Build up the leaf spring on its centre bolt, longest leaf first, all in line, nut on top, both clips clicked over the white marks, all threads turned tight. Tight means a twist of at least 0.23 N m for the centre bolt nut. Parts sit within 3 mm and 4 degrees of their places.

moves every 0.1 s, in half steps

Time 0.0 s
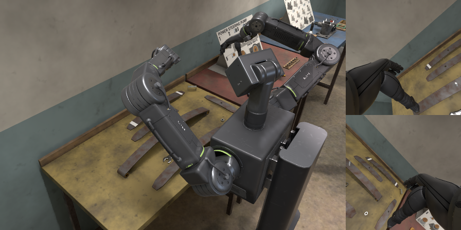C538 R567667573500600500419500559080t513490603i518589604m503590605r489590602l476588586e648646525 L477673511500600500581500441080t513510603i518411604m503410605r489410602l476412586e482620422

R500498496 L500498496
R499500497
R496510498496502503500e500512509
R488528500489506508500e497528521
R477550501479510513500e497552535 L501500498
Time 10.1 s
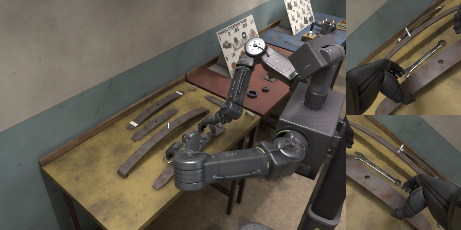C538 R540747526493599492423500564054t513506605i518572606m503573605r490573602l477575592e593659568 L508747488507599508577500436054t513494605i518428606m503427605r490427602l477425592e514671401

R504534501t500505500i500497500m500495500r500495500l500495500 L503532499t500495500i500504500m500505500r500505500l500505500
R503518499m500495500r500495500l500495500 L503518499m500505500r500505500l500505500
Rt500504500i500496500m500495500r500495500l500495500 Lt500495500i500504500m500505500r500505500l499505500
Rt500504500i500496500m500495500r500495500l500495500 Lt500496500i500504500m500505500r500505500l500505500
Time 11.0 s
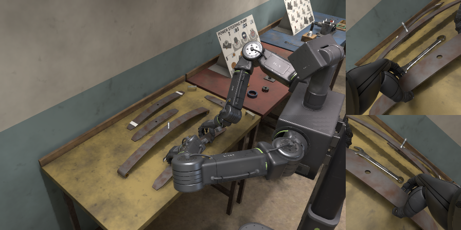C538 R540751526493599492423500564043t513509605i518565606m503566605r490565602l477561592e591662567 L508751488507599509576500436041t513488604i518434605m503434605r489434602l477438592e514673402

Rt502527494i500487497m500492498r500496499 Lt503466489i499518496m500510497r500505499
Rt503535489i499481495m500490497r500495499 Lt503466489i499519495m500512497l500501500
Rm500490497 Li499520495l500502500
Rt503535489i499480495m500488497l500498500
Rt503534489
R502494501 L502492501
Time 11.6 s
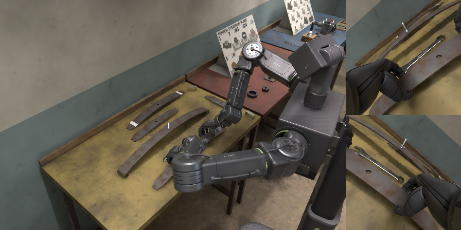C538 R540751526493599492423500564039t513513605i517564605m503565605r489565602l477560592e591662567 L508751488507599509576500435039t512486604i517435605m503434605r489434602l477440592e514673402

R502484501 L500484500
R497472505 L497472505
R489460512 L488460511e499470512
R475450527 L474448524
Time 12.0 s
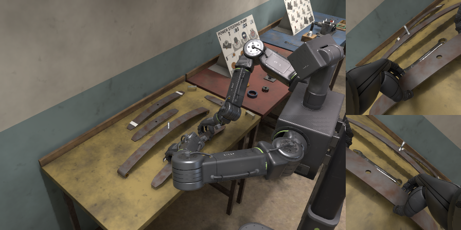C538 R539747527493599492423500564039t513513605i517564605m503565605r489565602l477559592e592660567 L507747489508599509576500435039t512487605i517435605m503435605r489434602l477440592e514671402

R455436542e528480516 L456436540
R442430555 L440430554
R434428562 L432426563
R436430560 L433430561
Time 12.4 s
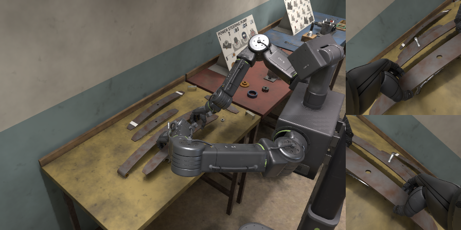C538 R529737536494599491423501564039t513513605i517564605m503565605r489565602l477559592e597656570 L496737498508599508576499435039t512487605i517435605m503435605r489434602l477440592e513664408

R440434554 L440434554
R456448540 L456448540e500476543
R476466522 L476466522e500486529
Le500494514
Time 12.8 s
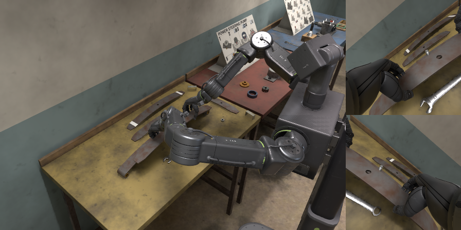C538 R521730543493599491423501564039t513513605i517564605m503565605r489565602l477559592e599652570 L489730505508599508576499435039t512487605i517435605m503435605r489434602l477440592e513659415

R501492503
hold
R503496499500502500500t502534489i500480495
hold
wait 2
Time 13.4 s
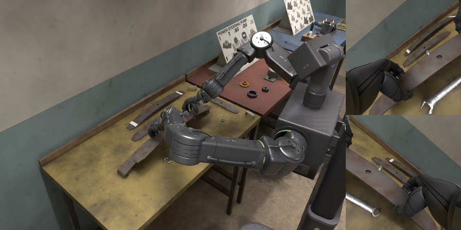C538 R521730543493599491424500565039t512513605i517564605m503565605r489565602l477559592e599652570 L489729505507599509576500435039t512487605i517435605m503435605r489434602l477440592e513659415

hold
R506494499
L504496498
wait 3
R486494517 L484494513
R468494534e488504492 L466494530
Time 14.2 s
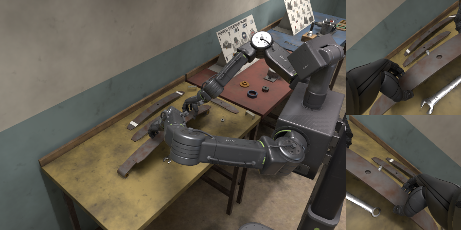C538 R521729544493599491424500564039t513513605i517564605m503565605r489565602l477559592e599653570 L488730505507599509576500435039t512487605i517435605m503435605r489434602l477440592e513660416

R454496544 L452494543
R456498545 L454496544e497510558
R470502530 L468502529e499506545
R487506515 L486506514
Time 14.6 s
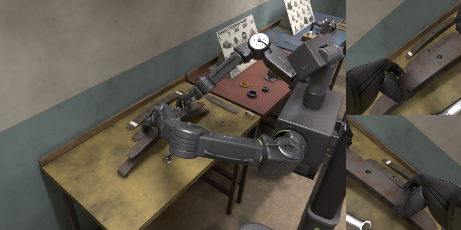C538 R513730551494599491424501564039t513513605i517564605m503565605r489565602l477559592e597654569 L480730513508599508576499435039t512487605i517435605m503435605r489434602l477440592e513661424

R498510503 L496508502
R503510499 L502510497
R503508499
hold
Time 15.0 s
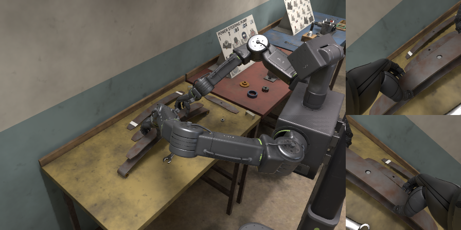C538 R512733551493599491424501564039t513513605i517564605m503565605r489565602l477559592e596656569 L480733513508599509576500435039t513487605i517435605m503435605r489434602l477440592e513662425

hold
L504496498
hold
hold
R504512498 L501514498
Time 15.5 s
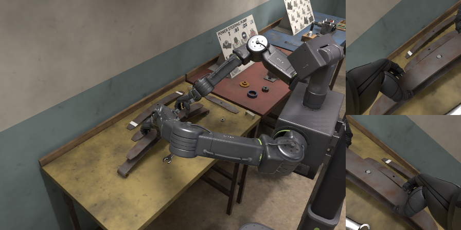C538 R512733551493599491424500564039t513513605i517564605m503565605r489565602l477559592e596656569 L480733513507599509576500435039t513487605i517435605m503435605r489434602l477440592e513662425

R504530498 L501530498
R506540499e489546505 L501538498
R504538501t501527493i500485497m501491498r500496500e494542506 L503536499500500500500t502473493i500514497m501509498r500504500
R504524501t500509499i500495499m500497499r500499500e497532505 L504524498t500491499i500505500m500503500r500501500
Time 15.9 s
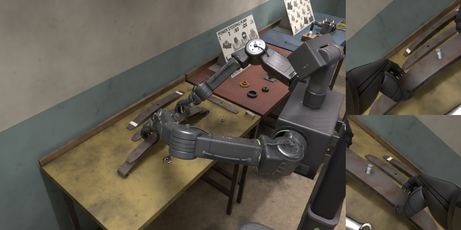C538 R512738551494599492424501565039t513513605i517564605m503565605r489565602l477559592e595661570 L479738513508599508576500435039t512487605i517435605m503435605r489434602l477440592e512666426

R506512499t500499500i500501500m500501500r500501500l500501500 L504512498t500501500i500499500m500499500r500499500l500499500
Rt500499500i500501500r500501500l500502500 Lt500501500i500499500l500498500
Rt500498500i500502500m500502500r500502500l500503500 Lt500501500i500498500m500498500r500498500l500497500
Rt500498500i500501500m500502500r500502500l500503500 Lt500502500i500498500m500498500r500498500l500497500
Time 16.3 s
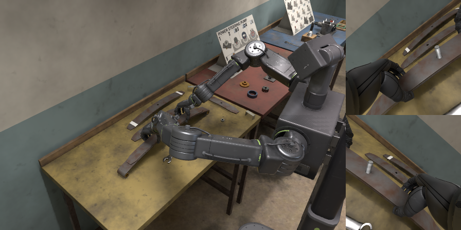C538 R512741551493599492424500565044t513511605i518567606m503567606r489567602l477561592e595663570 L480741513508599509576500435044t512489605i517433605m503432606r489432602l477438592e512667427

Rt500494500i500504500m500505500r500505500l500507500 Lt500506500i500495500m500495500r500495500l500493500
Rt500492500i500509500m500509500r500509500l500513500 Lt500509500i500492500m500492500r500492500l501490500
Rt500495500m500506500r500506500 Lt500506500i500495500m500495500r500495500
Ri500503500m500502500r500502500 Lt500502500i500499500m500499500r500498500
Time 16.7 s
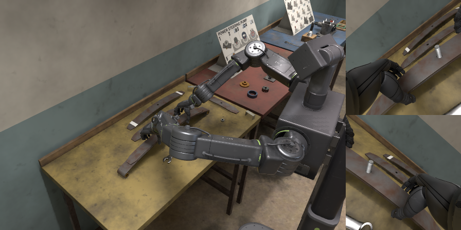C538 R512741551493599492424500565058t513504605i518575606m503575606r489575603l477574592e595663570 L480741513508599508576500435058t512496605i518425606m503425606r489425602l478428592e512667427

Rt500501500i500498500
Lt500499500
hold
R502488508i500501500r500499500 L503486507r500502500l499498500
R500470524t500507500i500497500m500498499 L503468521t501493500i500503500m500503499
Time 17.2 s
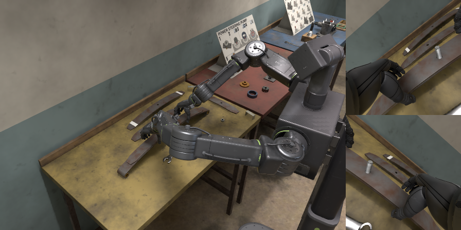C538 R512741551493599492424500565056t513505605i518574606m503574606r489574603l477575592e595663570 L480741513508599508576500435056t512496605i518426606m503426606r489426602l478426592e512667427

R498460549t500501500i500499500 L502452544t500499500i500501500m500501500
R498460575500498500500t500505500i500497500m500498500 L501448570500498500500t500495500i500503500m500502500
R496472596t500498500i500501500 L499456591t500502500i500499500m500499500e516496588
R494488609500498500500 L499470605e522508607
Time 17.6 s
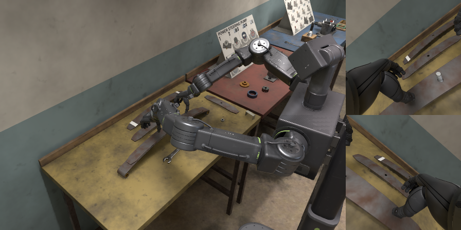C538 R511734565494599491423501564051t513508605i518572606m503572605r489574603l477575592e599661573 L479732526508599508577499436051t513492605i517428606m503428605r489427602l477425592e513665435

R495502605502498501500i500501500 L500484604499498502500
R498510590m500501500 L501494592501496503500
R498510564502498501500 L501498566
R499504533
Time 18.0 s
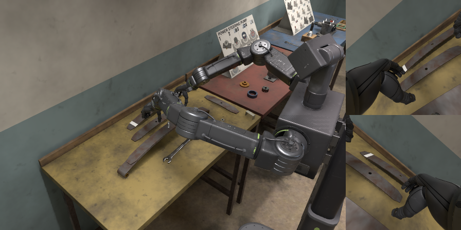C538 R511736579494599491423501563053t512507605i518573606m503573605r489574603l477575592e602664576 L479731540507599508578499437054t513494605i518427606m503427605r489427602l477425592e518668451

R501500513 L502498511
hold
hold
hold
hold
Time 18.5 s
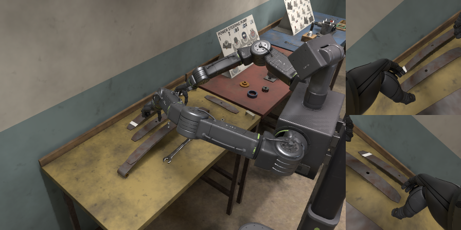C538 R510736581493599492422500563053t512507605i518573606m503573605r489574603l477575592e603665576 L479731541507599508578500437054t513494605i518427606m503427605r489427602l477425592e519669453

hold
R501498496
R499498494
hold
hold
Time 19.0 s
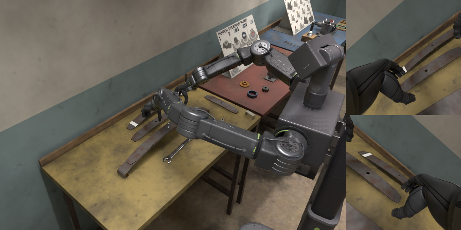C538 R510736580493599492422500563053t512507605i518573606m503573605r489574603l477575592e602665576 L479731542507599508578500437054t513494605i518427606m503427605r489427602l477425592e519669453

hold
B501500500
B506496500
B516489499
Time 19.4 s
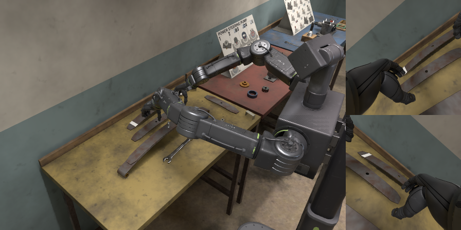C538 R509735581493599492422500563053t513507605i518573606m503573605r489574603l477575592e602665577 L478731543506599509578501437054t513494605i518427606m503427605r489427602l477425592e518669454

B527482499
B536476499
B541473498
B542472498
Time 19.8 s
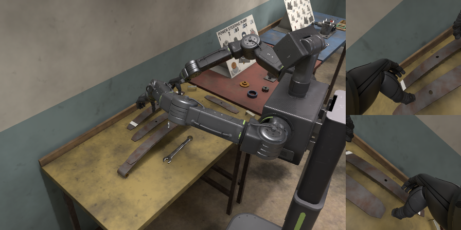C538 R501737601494599492423500563053t513507605i518573606m503573605r489574603l477575592e594665593 L470732562507599508577500437054t513494605i518427606m503427605r489427602l477425592e511669471

B539474498
B532479499
B522485499
B511493500
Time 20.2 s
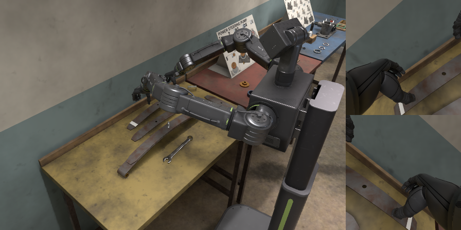C538 R495737615494599491423500564053t513507605i518573606m503573605r489574603l477575592e588665609 L464732577507599508577500436054t513494605i518427606m503427605r489427602l477425592e503668486

hold
hold
hold
hold
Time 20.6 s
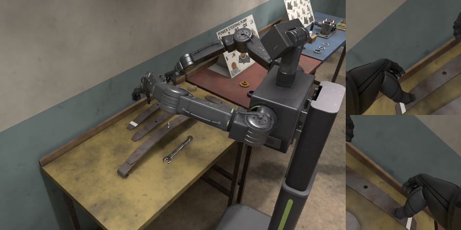C538 R496736614493599492423500564053t513507605i518573606m503573605r489574603l477575592e588665609 L464731575507599509577500437054t513494605i518427606m503427605r489427602l477425592e503668487

hold
hold
hold
hold
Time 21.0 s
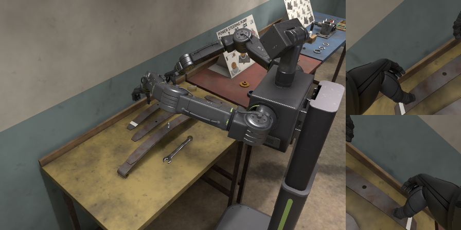C538 R495736614493599492423500564053t513507605i518573606m503573605r489574603l477575592e588665609 L464731576507599508577500437054t513494605i518427606m503427605r489427602l477425592e503669487

hold
hold
hold
R502516497 L502526497
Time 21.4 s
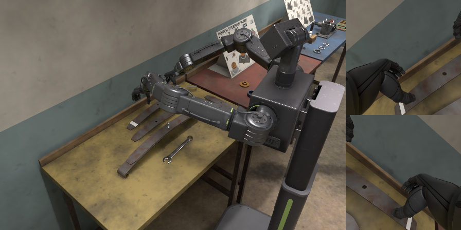C538 R495736614493599492423500564053t513507605i518573606m503573605r489574603l477575592e588665609 L464731576507599508577500437054t513494605i518427606m503427605r489427602l477425592e503669487

R503532495 L503550495
R503542495 L503570495
R502542497 L503568495
R502530497 L502548497
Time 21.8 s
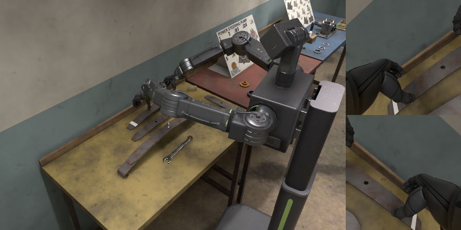C538 R496743614494599492423500564053t513507605i518573606m503573605r489574603l477575592e587668609 L464742575507599508577500436054t513494605i518427606m503427605r489427602l477425592e503674488

L503524495
hold
hold
hold
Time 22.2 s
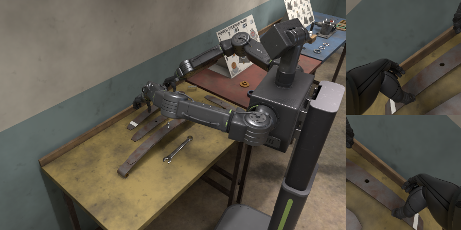C538 R496744614493599492423500564053t513507605i518573606m503573605r489574603l477575592e586670609 L464744575507599508577500437054t513494605i518427606m503427605r489427602l477425592e503676489

R501498498
hold
R501502498 L503502499
R503518499 L506518499
R504536501 L507536500
R506546502 L507546500
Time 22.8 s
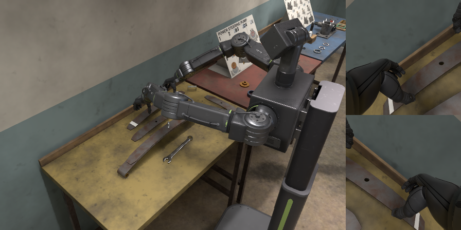C538 R496747614493599492423500564053t513507605i518573606m503573605r489574603l477575592e586671609 L464747575507599508577500437054t513494605i518427606m503427605r489427602l477425592e504678489

R504546501t500501500i500499500m500497500r500498500l500498500e488526492 L506546499t500499500i500502500m500503500r500503500l500503500e511526519
R503532499t500503500i500496500m500495500r500496500l500496500 L504532498t500497500i500504500m500505500r500505500l500505500e509520515
R502518497m500495500r500496500l500496500 L502518497m500505500
Rt500503500i500496500m500495500r500496500l500496500 L502506497t500496500i500504500m500505500r500505500l500504500
